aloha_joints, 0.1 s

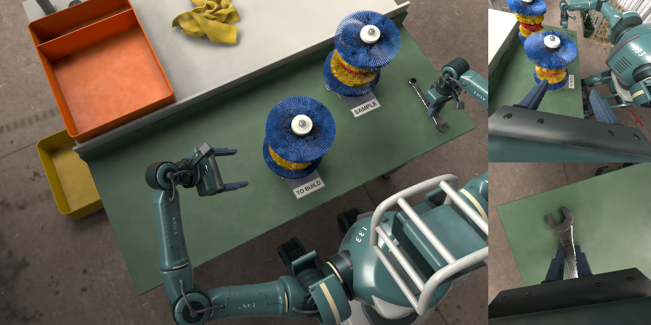R joints 105 78 -116 89 -84 93 -169, 373 -494 15, -25 1 -97, 2 100 0, 20. L joints 132 66 -109 85 -22 94 -67, 406 267 342, -12 -81 -58, -99 14 0, 79. Torso joints 247. Base. Camera 152 371 1279, 26 -13 -96, -44 -90 0
[2.300, 1.160, -1.905, 1.486, -0.381, 1.639, -1.168, 0.72, 1.824, 1.363, -2.017, 1.558, -1.463, 1.621, -2.949, 0.19, 0.247, 0.000, 0.000, 0.000]

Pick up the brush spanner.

[2.300, 1.161, -1.905, 1.486, -0.381, 1.639, -1.168, 0.72, 1.865, 1.371, -1.980, 1.592, -1.453, 1.693, -2.904, 0.00, 0.247, 0.000, 0.000, 0.000]
